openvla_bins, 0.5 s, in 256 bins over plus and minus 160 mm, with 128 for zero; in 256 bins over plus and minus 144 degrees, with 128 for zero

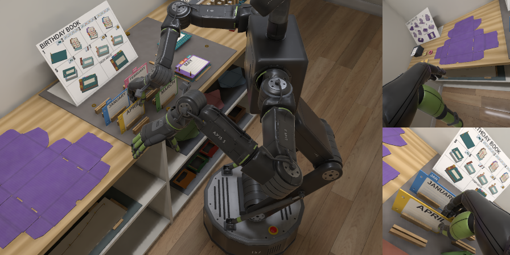R -216 -104 1601, -7 64 77, -81 -48 33, 14, tips 15 32 125, 21 62 125, 4 62 126, -13 63 121, -28 65 109. L -101 63 1169, 2 68 73, 100 0 -2, 96, tips 15 12 123, 21 -106 124, 4 -106 125, -13 -107 122, -28 -104 102. Base. Camera 1990, -2 -69 -73

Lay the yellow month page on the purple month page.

128 128 128 128 128 128 4 128 135 128 128 122 128 128 121 128 128 124 128 128 122 128 128 128 128 128 128 128 255 128 128 128 128 128 128 128 128 128 128 128 128 128 128 128 128 128 128
